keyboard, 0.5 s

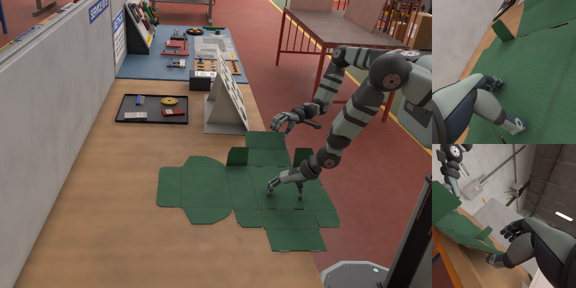R 290 676 1305, -53 63 -57, -51 -77 -38, 49, tips 13 8 104, 18 69 106, 3 70 105, -10 71 102. L 274 734 991, -2 100 0, 95 2 -30, 81, tips 13 8 102, 18 -89 104, 3 -90 104, -11 -90 102. Base. Camera 747, 3 49 87, 100 -7 0

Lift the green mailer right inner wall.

R> d9 r82 s75 i6 q7 x1 thumb -1 1 0 L> middle 0 0 2
